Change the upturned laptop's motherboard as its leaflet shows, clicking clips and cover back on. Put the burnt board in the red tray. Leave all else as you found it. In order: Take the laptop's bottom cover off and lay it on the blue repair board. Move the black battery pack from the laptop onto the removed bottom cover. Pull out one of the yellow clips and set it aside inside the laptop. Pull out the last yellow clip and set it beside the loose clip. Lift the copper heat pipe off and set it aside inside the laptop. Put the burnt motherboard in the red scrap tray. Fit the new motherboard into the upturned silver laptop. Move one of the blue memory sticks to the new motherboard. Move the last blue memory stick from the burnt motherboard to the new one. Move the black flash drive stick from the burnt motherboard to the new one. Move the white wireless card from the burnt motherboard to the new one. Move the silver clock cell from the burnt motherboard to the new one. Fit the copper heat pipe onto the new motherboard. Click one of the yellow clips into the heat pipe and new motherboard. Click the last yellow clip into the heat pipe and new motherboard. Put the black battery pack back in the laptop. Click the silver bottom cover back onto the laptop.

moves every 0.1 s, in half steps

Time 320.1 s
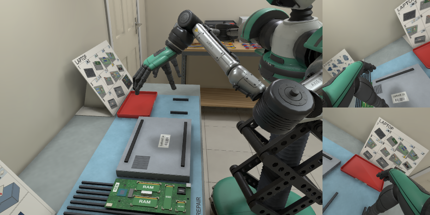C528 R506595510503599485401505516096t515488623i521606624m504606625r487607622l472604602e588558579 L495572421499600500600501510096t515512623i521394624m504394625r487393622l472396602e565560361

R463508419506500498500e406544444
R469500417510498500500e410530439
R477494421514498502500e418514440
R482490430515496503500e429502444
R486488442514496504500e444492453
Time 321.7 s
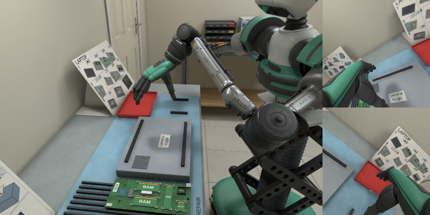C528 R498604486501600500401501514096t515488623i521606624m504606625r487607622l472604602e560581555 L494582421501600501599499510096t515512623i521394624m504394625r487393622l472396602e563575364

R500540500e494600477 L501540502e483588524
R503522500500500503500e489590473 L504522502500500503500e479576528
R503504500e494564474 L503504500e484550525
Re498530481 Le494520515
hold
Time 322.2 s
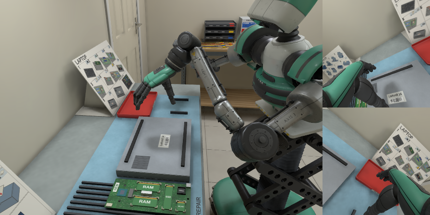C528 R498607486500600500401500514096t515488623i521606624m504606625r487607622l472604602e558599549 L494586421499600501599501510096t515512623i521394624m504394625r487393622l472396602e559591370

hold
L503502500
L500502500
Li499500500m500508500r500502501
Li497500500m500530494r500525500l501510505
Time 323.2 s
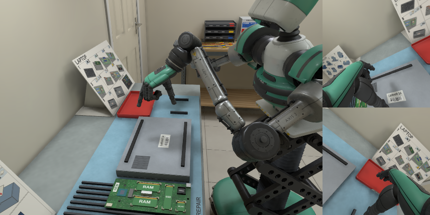C528 R498608486500600500401500514096t515488623i521606624m504606625r487607622l472604602e559599549 L495586421500600500599500510071t515512623i515395624m506456575r490460569l478462567e559590370

Lr501500496l500500492
Ll501500498
Lr500500499l501500498
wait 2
Ri498500500m500487500r500495501
Ri496500500m500461491r500472499l501485506
Ri495500500m501443468r501440477l505454502
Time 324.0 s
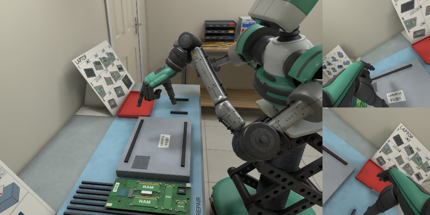C528 R498608486500600500401500514095t515488623i519606624m504591625r487598623l472602604e559599549 L495586421500600500599500510071t515512623i515395624m506457575r490460566l479461560e559590370

Rm502452453r502441452l507436478
Ri498500500m502476459r504464447l506451454
Rm501494478r502491466l504479458
Rl501499479
Rr500501497l500501493
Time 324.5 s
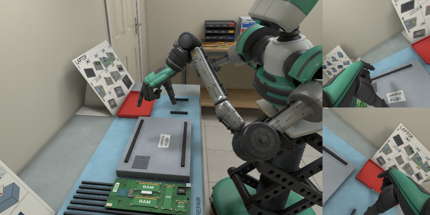C528 R498608486500600500401500514072t515488623i516605624m506544575r490540568l478538564e559599549 L495586421500600500599500510071t515512623i515395624m506457575r490460566l479461560e559590370

Rr500500499l500501497
Rr500500499
Rl501500498
Rl501500499
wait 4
R499500496t500501500i500499500m500500499 L502502496500502500500t500499500i500501500
R497500493t500503501i500498501 L505506493t500497501i500503501e506496482
R493502488t500506502i500494502l500500499 L507510487500502500500e513494472
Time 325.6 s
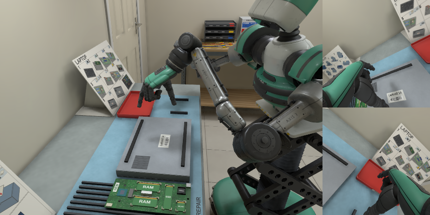C528 R498608486500600500401500514070t515489623i516604624m506544574r490540566l479539560e558599549 L495587420500600500600500509069t515511623i515396624m506457575r490460566l479461560e560590369

R491504482t500504501i499496501 L509514482500504500500t500496501i500504501e518498468
R488504479 L512518480i500503501e520506471
R486504480t500502500i500499500 L515520477500504500500t500496501i500505501
R485504479t500505501i500498500 L514518476500504500500t500495501i500507501l500500499
R485504479t500521503i500484502m500500498r500500497l500501498 L512518477500504500500t500483503i500519503m500500497r500499498l500500498
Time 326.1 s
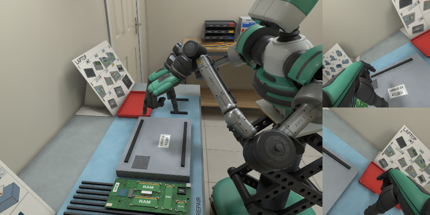C528 R495609481500600500401500514060t515495625i515595627m506544574r490540566l479539559e555600544 L498591415499600500600501506060t515506625i515403626m506457575r490460566l479461560e565592362

R487504477t500504500i500502499m500500501r501500500l500500501 L514520479500504500500t500497500i500502500m500500499r500499500l500500499
R487504477i500507498m500500501r500500501 L514520476500504500500t500500499i500500499
R487504477t500493498i500514497 L514518476500506500500i500494498m500500502r500500501l500500501
R485504479t500499499i500506498 L514520476t500501499i500500499m500500501
R487506477t500502500i500499498 L514520479502504499500t500497500i500503499
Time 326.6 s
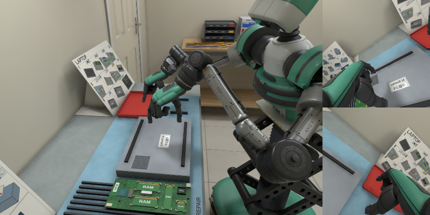C528 R491610475500600500401500514053t515500625i515592627m506544575r490540566l478539560e552600539 L501596410499600500600501502054t515501625i515407626m506457574r490459566l479461559e572595356

R488506479t500503500 L514520479502504499500i500504497
R485504479t500503498i500510497 L512518477500506500500t500496500i500504495
R485502479t500503498 L514518476t500496498i500505492
R487504477t500504495 L514520476499504498500t500495495
R488506479t500505493 L514520479500504497500t500496494i500504492
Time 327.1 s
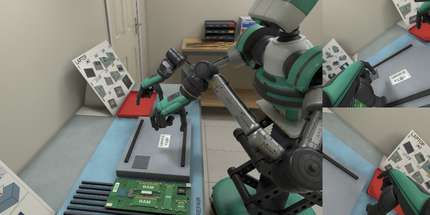C528 R488611469500600500401500514052t515505623i515601625m506544575r490540566l478539560e550600534 L505601404499600500600501498043t516495623i515416618m506457574r490459566l479461560e579597350

R486504480 L512518477502504499500t500496493
R486504480t500505492 L512518477500504500500t499495491i500504493
R488504479t500505491 L514520476500504500500t499495491i500503495
R489504480t501505491 L514520479500504500500t500496492i501505495
R489504483t500504497i500492502r500500499l501500499 L512518480500504500500t501496494i501503498
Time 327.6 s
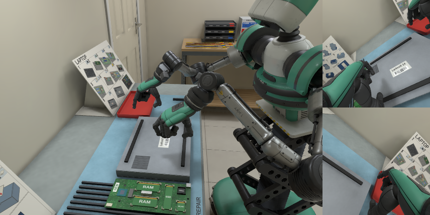C528 R484613464500600500401500514044t516514610i515602625m506544575r490540566l478539560e548599529 L508606398500600500600500494032t515487610i516422608m506457574r490459566l479461560e588597345

R489504483t501514495i501473502m500500497r500500497l501501498 L513516482500506500500t501496496i501504499
R490504485t500504498i500493500m500499500r500500499l501500500 L512516483t501495498i500503500
R490504485t500502498i499496496m500500501r500500501 L511516481500504500500i500504499
R490504485t501500500i499499487m500500501l500500501 L509516482500504500500t501486497i502513496m500500497r500500498l500499498
R492506486t500502500i500490482 L509514485500504500500t500496499i500504500m500499500r500501500l501500500
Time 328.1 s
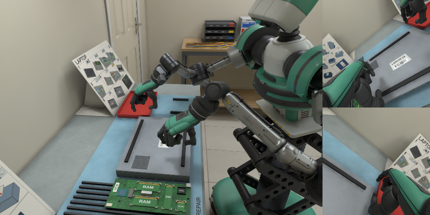C528 R482614460500600500401500514030t516520606i515588624m506543574r490540566l479539560e546599525 L511610394500600500600500491024t516481607i517427607m506457574r490459566l479461560e595597341

R492506486i501490486 L509514485500504500500t500498500i500502501m500500501
R490508485t500502500i502491493 L510516487500504500500t500502501i499500502r500500501l500500501
R486512480t500501500i501490498 L512524480500504500500i500502501
R485518479t501503500i501493499 L515534477502504499500t501497500i500503500
R491516482t501505500i501495500e496496488 L511530481t501496500i500502500
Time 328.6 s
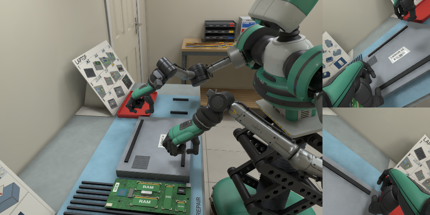C528 R479617455500600500401500514018t517523607i517570608m506544574r490540566l479539560e546599520 L514616389500600500599500487016t517476606i517433608m506457575r490460566l478461560e603595338

R495510491t500502500i500498499 L505518491500502500500t501496500
Rt500508497i502488495m500500498r500500498l500500498 Lt501492498i502508497m500500498r500500498l501500498
Rt500499500i500497500m500500501r500500499l500499500 L500502500t500499500i500501500m500499500r499500500l501500500
Rt500500499i500498500m500500501l501500500 Lt500497499i501504499m500500499r500500499
Rt501511496i501491497m500500499r500500499l500500499 Lt500502501i499496502m500500501r500500501l500500501
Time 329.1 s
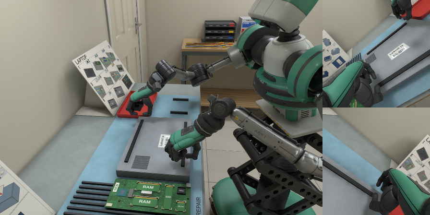C528 R478619454500600500401500514010t517528606i518564607m506543574r490540565l479539559e545598520 L514619388500600500599500486008t517470606i518437607m506456574r490460566l479461559e605595337

R502502499t500500501i499502501m500500501r500500501l500500501 L500500500
R504512499i499503502l500500501 L502510499i499497501
R506524498t500494503m500500501 L502520496
R506530498500502500500 L501526494
R504530499i500501500 L501524494
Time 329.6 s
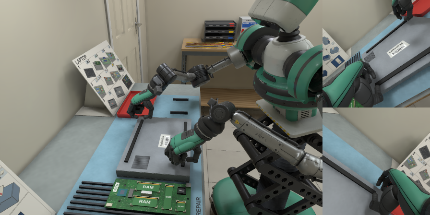C528 R479622454500600500401500514010t517529607i517565608m506543574r490540566l479539560e546600520 L514622387500600500599500486010t518471606i517435608m506457574r490460566l479461560e606595337

R502526499 L500520497
R502520499 L500516500
hold
R503508500
Rt500499500 L501506502i500499501
Rt500505500i500496500 Lt500495500i500504501
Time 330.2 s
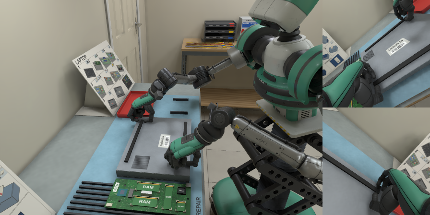C528 R479626453500600500401500514010t517529606i518566607m506543574r490540566l479539560e547602520 L514625386499600500599501486010t518471606i518435607m506457574r490460566l479461560e607595337

hold
Rt500504501i500496501
Ri500496501 Lt500500501i501504500
Ri500496501 Lt500503500i501504501
Rt500502500i500495500 Li500504501
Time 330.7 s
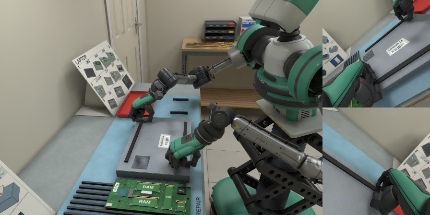C528 R479626453500600500401500514004t517533606i518561608m506543574r490540566l479539560e547602520 L514625387499600500599501486004t517468606i518439607m506457574r490460566l479461560e607595337

Rt500503500i500495500 Li500504501
Rt500498500 Li500505500
Ri500496500
Rt501503499i501497499l500500499 Li500505500
Rt502512495i502491495m500500498r500500498l500500498
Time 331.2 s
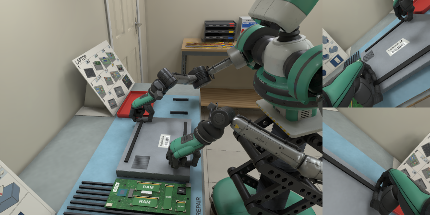C528 R479626453499600500401500515003t517532606i518557607m506543574r490540566l479539560e547602520 L514625387499600500599501486005t517471606i519443607m506457574r490460566l479461560e607595337

Rt502520489i503485490m500500497r500500497l501500497 Li500504501
R500506500t502520488i503483489m500500497 Lt501496498i501503498m500500499
Rt502521488i503482488m500500497r500500497l501501497 Lt501487495i502510494m500500497r500500497l500500498
Rm500500497r500500497 Lt502480490i504516488l501500497
Rm500500497l500500498 Lt502481490i504518487m500500497r500500497
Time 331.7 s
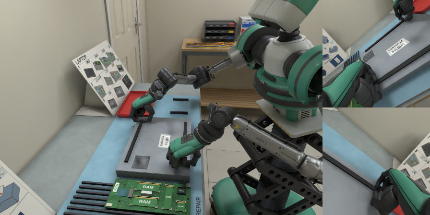C528 R479626453500600500401500515001t518535606i519557607m506543570r490540562l479540556e547602520 L514625387499600500599501486001t518467606i519444607m507457572r490460564l479461558e607595337

Rm500500497r500500497l500500498 Lt502480489i504520486m500500497r500500497l501499497
Li505521486m500500497r500500497
Rm500500497r500501497l500501498 Lm500500497l500500498
Lm500500497r500500497l500500498
hold
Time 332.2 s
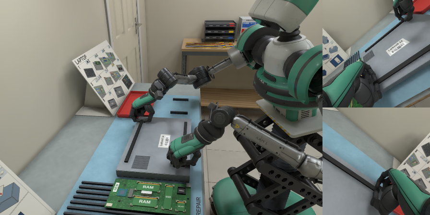C528 R479626453500600500401500515001t518535606i519557607m506543566r490540559l479540553e547602520 L514624387499600500599501486001t518466606i519444608m507456568r490460561l479460555e607595337

R500504500m500501498r500501498l500501498 L502508499m500500497r500499497l500499498
R500500500 L502504499
R499496498 L502500499
R499492498m500501499r499501499 L502496499m500499498r499499498l500499498
R500490500 L502492499
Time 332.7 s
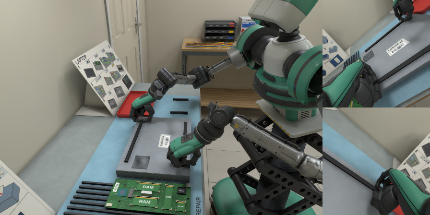C528 R479626453500600500401500515001t518535607i519557608m506545563r490542556l478541551e547602520 L514624387500600500599500486001t518466607i518444609m507456564r490459557l479459552e607595337

R500486500 L502488499
R500484500 L503486500t502480487i505521484m500499499r500498499
hold
hold
hold
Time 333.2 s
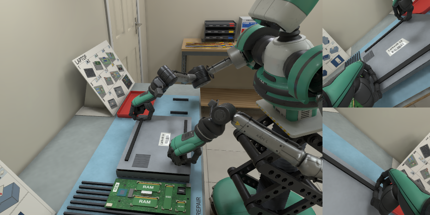C528 R479623453500600500401500514001t518535607i519557608m506545563r490542556l478541551e547601520 L515622387500600500599500486001t518466607i519444609m507455563r490457556l478458551e607595337

R498508501 L499506498
R501512502 L500512500
R501516502 L502516499
R501514502 L502514499
hold
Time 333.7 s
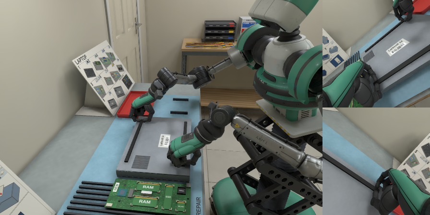C528 R479625453500600500401500514001t518535607i519557608m506545563r490542556l478541551e547602520 L514624387499600500599501486001t518466607i519444609m507455563r490457556l478458551e607595337

hold
R500442500 L500446500
R500390500e471454490 L500394500
R500424500 L502428499
R503512500 L506512501
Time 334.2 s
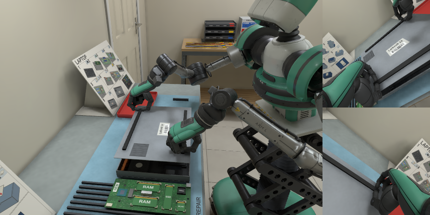C528 R479612453500600500401500514001t518535607i519557608m506545563r490542556l478541551e544596519 L514611387499600500599501486001t518466607i519444609m507455563r490457556l478458551e603593336

R503546500 L503544500
hold
hold
R501498502
hold
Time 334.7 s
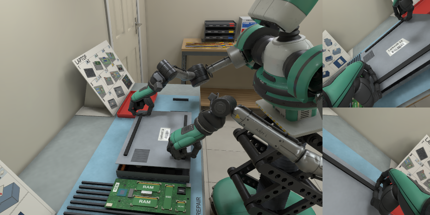C528 R479618453500600500401500514001t518535607i519557608m506545563r490542556l478541551e545598519 L514617387500600500599500486001t518466607i519444609m507455563r490457556l478458551e605594336

hold
R500504510 L502504509
R500508523 L502508522
R502508544 L504508543
R505504563 L505502563
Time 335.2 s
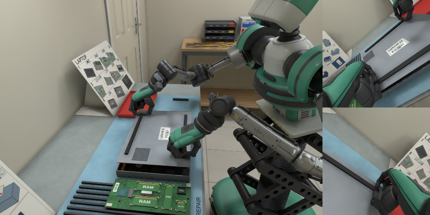C528 R479619456500600500401500514001t518535607i519557608m506545563r490542556l478541551e547600523 L515618389500600500599500486001t518466607i519444609m507455563r490457556l478458551e603596338

R507502579 L507500579
R508500586 L508498586
R509500588e529498574 L509500588
R512500588 L512500588
R516500587 L516500587498502501500
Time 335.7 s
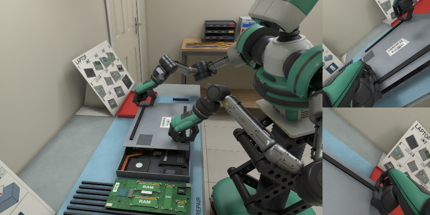C528 R481620479500600500401500515001t518535607i519557608m506545563r490542556l478541551e554601541 L516619412500600500599500486001t518466607i519444609m507455563r490457556l478458551e591605349

R518500586 L519500587
R522500585 L521500586
R524502584 L525500585
R528502583 L528500583
R530502581 L531500583
